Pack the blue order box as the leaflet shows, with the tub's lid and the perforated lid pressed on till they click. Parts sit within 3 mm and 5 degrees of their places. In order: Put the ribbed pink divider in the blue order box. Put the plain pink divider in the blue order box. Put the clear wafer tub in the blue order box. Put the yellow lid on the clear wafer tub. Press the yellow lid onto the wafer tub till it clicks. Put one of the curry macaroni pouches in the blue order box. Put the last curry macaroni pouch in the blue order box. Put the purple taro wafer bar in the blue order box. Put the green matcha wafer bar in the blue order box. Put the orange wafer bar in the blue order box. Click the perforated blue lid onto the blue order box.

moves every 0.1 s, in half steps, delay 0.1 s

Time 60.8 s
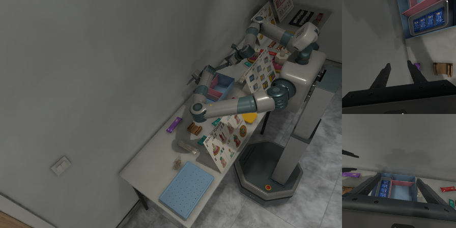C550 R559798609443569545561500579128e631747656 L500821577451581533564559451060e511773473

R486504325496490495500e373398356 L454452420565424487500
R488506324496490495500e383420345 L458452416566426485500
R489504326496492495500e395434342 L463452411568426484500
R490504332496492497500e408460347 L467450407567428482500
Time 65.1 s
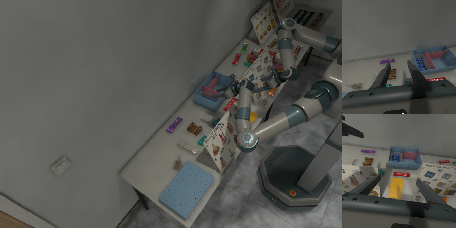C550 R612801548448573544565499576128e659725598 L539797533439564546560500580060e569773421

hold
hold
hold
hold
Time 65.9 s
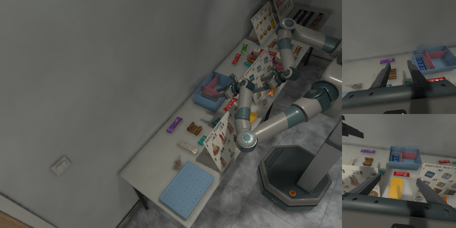C550 R613800548448573544565499576128e659725597 L540796533439564546561500580060e569773420

R507544500
R507582500
R508610502
R510634501e478596488
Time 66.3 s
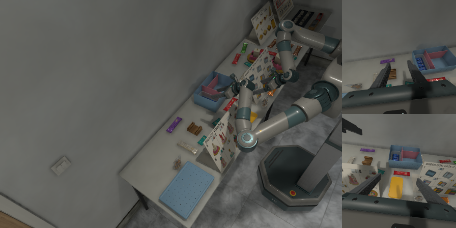C550 R614806548448573544565499576128e658728597 L540796533439564546560500580060e569773420

R510650501e479602485
R511658498e481610481
R509662499498500501500e485614481 Le501502502
R509664499
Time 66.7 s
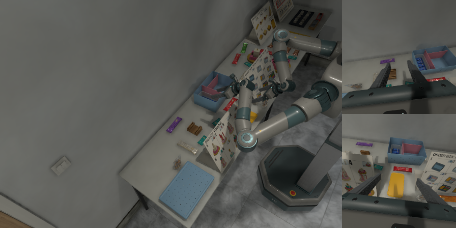C550 R614828548448573545565499576128e654744595 L540796533439564546560500580060e569773421

R507662500e507644493
R507652500e516644495
R506640498
R504612500e524612497
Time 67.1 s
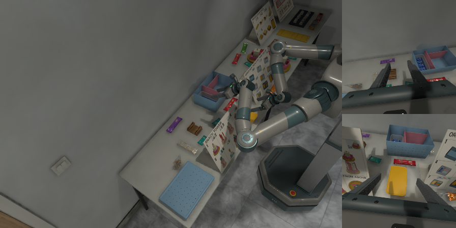C550 R615853548448573545565500576128e654764593 L540796533439564546560500580060e569773421

R504586500e527596502
R504552500e523566506
hold
hold
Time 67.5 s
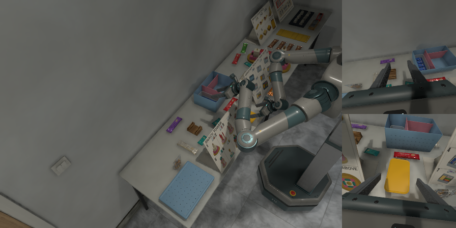C550 R615869548448573545565500576128e658780593 L540796533439564547561500580060e569773421

hold
hold
hold
R491512508
R480528517
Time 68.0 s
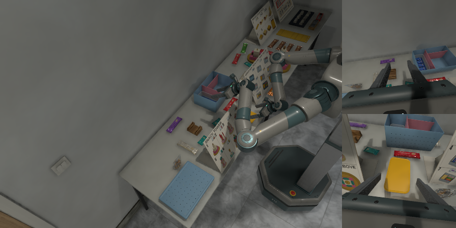C550 R615870548448573544565500576128e659782593 L540796533439564547560500580060e569773421

R466550532
R455564541
R453566542
R458560539e509524499
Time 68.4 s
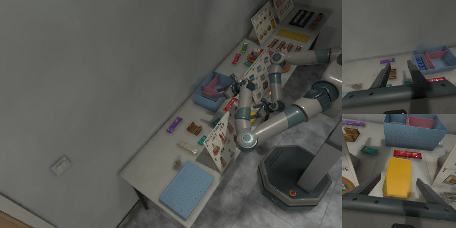C550 R611876551448573544565500576128e660784594 L540796533439564546560500580060e569773421

R465548530
R475538523
R484522515
hold
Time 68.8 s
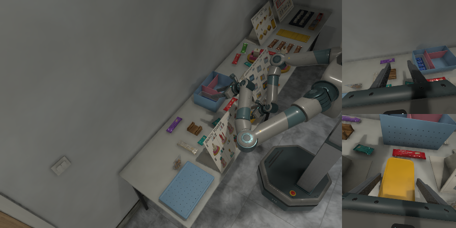C550 R604885557448573544565500576128e661788594 L540796533439564546560500580060e569773421

hold
hold
hold
R502498499500500500460
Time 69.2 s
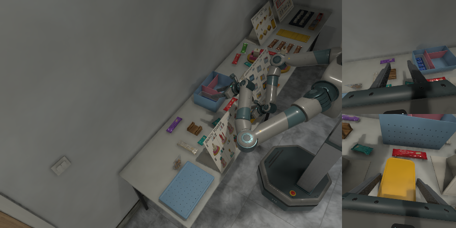C550 R603887558448573544565500576128e662789594 L540796533439564547561500580060e569773421

R502498499500500500460
R502498499500500500460
R503498501500500500490
R503498501500500500490
R503498501500500500490
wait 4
R503478501 L516494514502502496475
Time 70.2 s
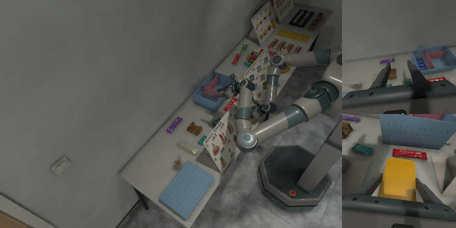C550 R603887558448573544565500576113e662788594 L540796533439564547561500580060e569773421

R503454501 L532492527505506490500
R502422499498494501500e492440529 L555486548508512478500
R504398500496484500500e496416545 L572482563511518469500
R514372503493468504500e509388573 L589478579514524455500
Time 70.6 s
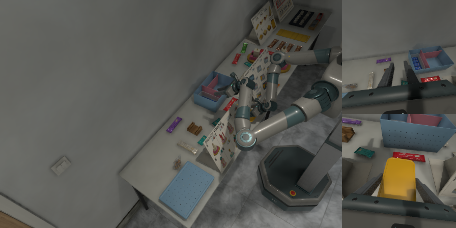C550 R603880558447573543564500577113e661785596 L544795537445567550563494577035e568774423

R524354508492452505500e530362602 L600476588516530444500
R543348515491438508500e558352624 L605474589518532436500
R556354521489432509500 L602472584518532436500
R557384518490440511500e612420637 L583476566516528447500
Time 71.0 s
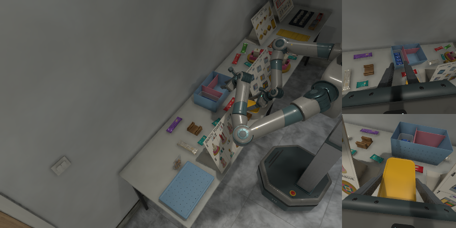C550 R606858559437573525543505590113e664766609 L559792550474574562568469566035e565775431

R547416510492452510500e639520632 L560480545510520460500
R535444511494466509500e664616618 L543488530506514472500
R527456516497472509500e664638596 L533490522505510478500
R524462523499476510500e643606574 L530492521504510481500
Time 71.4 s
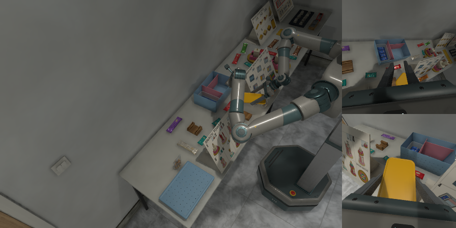C550 R613845561430571505518511598113e683761629 L568790558497573568566450556035e564777436

R524464523499476510500e615554557 L530490521503510482500
R524466518499476510500 L529490519504510483500
R526452526496468512500e607480555 L539488527504514476500
R529430545496452519500e654462570 L558482541505520463500
